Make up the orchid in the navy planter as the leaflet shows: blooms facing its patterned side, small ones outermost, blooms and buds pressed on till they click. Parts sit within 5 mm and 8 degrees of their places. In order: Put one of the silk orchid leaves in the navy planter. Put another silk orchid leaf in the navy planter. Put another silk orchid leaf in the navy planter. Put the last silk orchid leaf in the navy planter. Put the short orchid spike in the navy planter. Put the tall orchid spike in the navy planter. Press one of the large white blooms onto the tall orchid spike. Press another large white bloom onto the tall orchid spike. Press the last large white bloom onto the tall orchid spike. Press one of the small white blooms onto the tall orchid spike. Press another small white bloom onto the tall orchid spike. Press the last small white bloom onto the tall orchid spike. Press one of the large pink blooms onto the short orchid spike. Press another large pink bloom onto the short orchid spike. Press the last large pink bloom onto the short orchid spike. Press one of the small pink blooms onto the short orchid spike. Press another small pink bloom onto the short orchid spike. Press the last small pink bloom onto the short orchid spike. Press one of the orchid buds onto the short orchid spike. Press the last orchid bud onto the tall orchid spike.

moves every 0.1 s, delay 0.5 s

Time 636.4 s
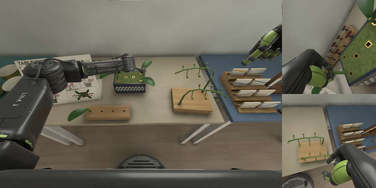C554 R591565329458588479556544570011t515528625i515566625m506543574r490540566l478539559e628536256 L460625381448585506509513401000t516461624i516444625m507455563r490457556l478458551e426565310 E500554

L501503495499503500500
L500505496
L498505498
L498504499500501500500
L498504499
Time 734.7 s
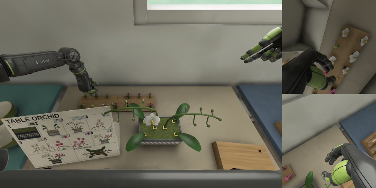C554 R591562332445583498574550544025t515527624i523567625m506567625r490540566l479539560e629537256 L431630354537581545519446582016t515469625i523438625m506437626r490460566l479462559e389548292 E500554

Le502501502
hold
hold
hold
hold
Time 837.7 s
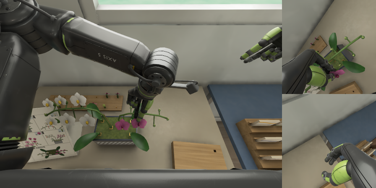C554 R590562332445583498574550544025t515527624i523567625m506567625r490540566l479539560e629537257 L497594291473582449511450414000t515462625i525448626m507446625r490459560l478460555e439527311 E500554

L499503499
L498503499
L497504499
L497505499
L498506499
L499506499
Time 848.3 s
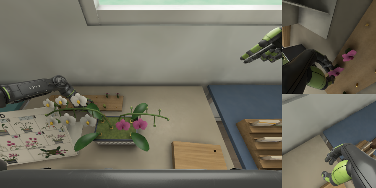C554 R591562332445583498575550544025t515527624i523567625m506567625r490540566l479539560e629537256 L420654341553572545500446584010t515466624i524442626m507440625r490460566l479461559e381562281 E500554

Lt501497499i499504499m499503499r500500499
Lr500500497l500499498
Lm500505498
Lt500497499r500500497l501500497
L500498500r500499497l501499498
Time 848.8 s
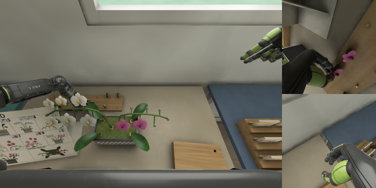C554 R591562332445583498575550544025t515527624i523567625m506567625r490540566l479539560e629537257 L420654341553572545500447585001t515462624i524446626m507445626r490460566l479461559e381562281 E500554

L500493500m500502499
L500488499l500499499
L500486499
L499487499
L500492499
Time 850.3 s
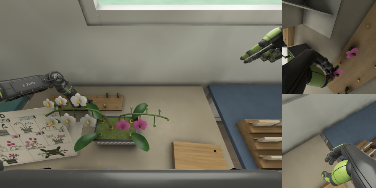C554 R591562332445583498575550544025t515527624i523567625m506567625r490540566l479539560e629537256 L420647341553572545500446584000t515462624i524448626m506446625r490459561l479460555e380559279 E500554

L502454503500530499500
L507458504500534500500
L511459504500534500500
L515461503500534500500
L519463502500534500500
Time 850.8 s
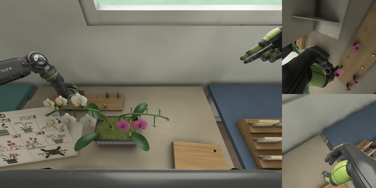C554 R591562332445583498575550544025t515527624i523567625m506567625r490540566l479539560e630537257 L416624341557572541508446584000t515462624i524448626m506446625r490459561l479460555e376550274 E500554

L524464501500534500500
L527467500500534500500e527477523
L531471499499535500500e531471521
L534473498499534500500e533471519
L537477496500534499500e533474517
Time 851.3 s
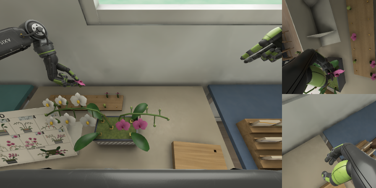C554 R591562332445583498575550544025t515527624i523567625m506567625r490540566l479539560e629537256 L421599341570571497557446562000t515462624i524448626m506446625r490459561l479460555e383542284 E500554

L538480494500534499500e534476515
L539484492500534499500e536476513
L541487490500534500500e536479511
L541490489500534500500e534486510
L541492487500534499500e535485508
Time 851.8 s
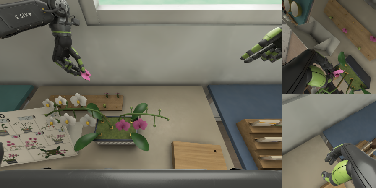C554 R591562332445583498575550544025t515527624i523567625m506567625r490540566l479539560e629537256 L437583340554571455583446516000t515462624i524448626m506446625r490459561l479460555e397529295 E500554

L541496484500534499500e535484505
L540497482500533500500e533487504
L539500479500533500500e530493504
L538502477500534499500e528494503
L536505473499534499500
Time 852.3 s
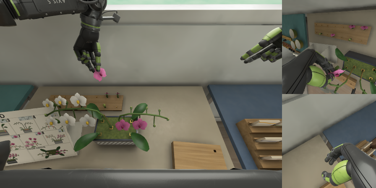C554 R591562332445583498574550544025t515527624i523567625m506567625r490540566l479539560e629537256 L457576334517571431576446463000t515462624i524448626m506446625r490459561l479460555e415518301 E500554

L534507470500532500500
L531512464500527500500
L527515460500520499500
L517516468500510499500
L507514480
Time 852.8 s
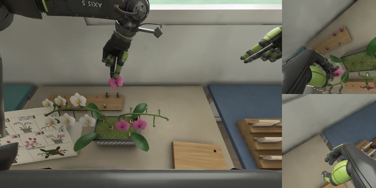C554 R591562332445583498574550544025t515527624i523567625m506567625r490540566l479539560e629537256 L477576324472570434539446426000t515462624i524448626m506446625r490459561l479460555e431511303 E500554

L500508491
hold
hold
hold
hold
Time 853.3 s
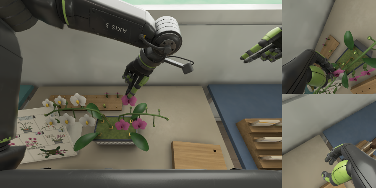C554 R590562332445583498574550544025t515527624i523567625m506567625r490540566l479539560e628537257 L490584308450570449509446416000t515462624i524448626m506446625r490459561l479460555e443511304 E500554

hold
L499499498
hold
hold
hold
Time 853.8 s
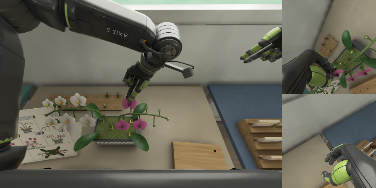C554 R590562332445583498574550544025t515527624i523567625m506567625r490540566l479539560e629537257 L490585306451570449510446417000t515462624i524448626m506446625r490459561l479460555e443512305 E500554

L499501499
L499502499500499499500
L500503499500498499500e503500500
L500503499501497499500
L499503499
L497504499
L496504499
L497505499
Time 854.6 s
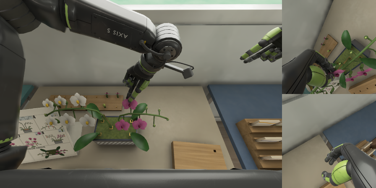C554 R590562332445583498574550544025t515527624i523567625m506567625r490540566l479539560e629537257 L490586306451570448510446417000t515462624i524448626m506446625r490459561l479460555e443512305 E500554

L498506499
L499506499
L499504499
hold
hold
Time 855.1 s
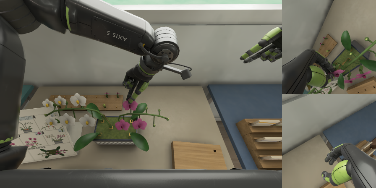C554 R590562332445583498574550544025t515527624i523567625m506567625r490540566l479539560e629537257 L490588306453571447512446417000t515462624i524448626m506446625r490459561l479460555e443512305 E500554

L499501498t500493497
L499503498t501486495i499505498m500505498r500500499
L499506499t502478491i498509496m499509496r500499498l500500498
L498508499t503476490i497510496m499509496r500500497
L498509498t504475489i498508496r500499497l500499498
L497510498t505476490i498507497r500499497l500499498
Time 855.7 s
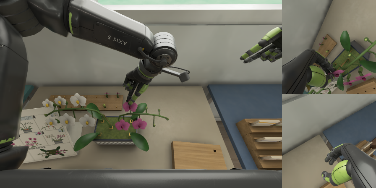C554 R590562332445583498574550544025t515527624i523567625m506567625r490540566l479539560e629537257 L490591306453571448512446416000t514462624i524448625m506446625r490459561l479460555e443514306 E500554

L496511498i498509496m500509495l500499498
L496512498
hold
hold
L495505497
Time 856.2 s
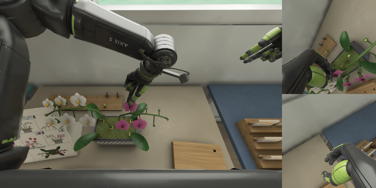C554 R590562332445583498574550544025t515527624i523567625m506567625r490540566l479539560e628537257 L490592307453571448512446416000t512462624i523451624m506448624r490459559l478460554e444515306 E500554

L495501497
L496497497
L496493497
L495492499500500499500
L495491500499500498500t505477491i497510495m498510494r499499499
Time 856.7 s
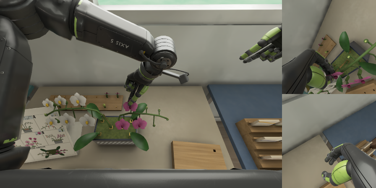C554 R590562332445583498574550544025t515527624i523567625m506567625r490540566l479539560e628537257 L491593307453571447512446416000t509465624i523454623m507452623r490458557l478458551e444516307 E500554

hold
hold
hold
L499501499
L499504499
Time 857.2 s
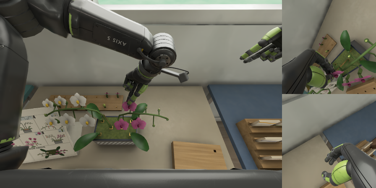C554 R590562332445583498574550544025t515527624i523567625m506567625r490540566l479539560e629537257 L489591307454571447512446417000t512462624i524451624m507448624r490458557l478458551e443514306 E500554

L499506499
L499506499t504483494i497507497m499508496
Lt501494498i499502499m500503499
Lt500501500i500499500m500499500
Lt500502500i501496500m500496500
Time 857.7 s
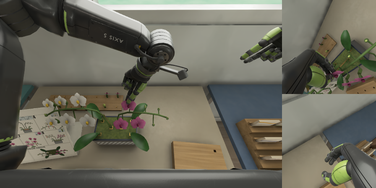C554 R590562332445583498574550544025t515527624i523567625m506567625r490540566l479539560e629537257 L489590307455571447511445417000t511463624i524452624m507449624r489457556l478458551e441514306 E500554

L498501499t501504500i501494500m500494500
Lt503506500i501487501m500490501r500502503l501502502
Lt504506500i500487501r501503504l500501503
Lt503501500i499491501r500501505l501502506
L499498499r500501503
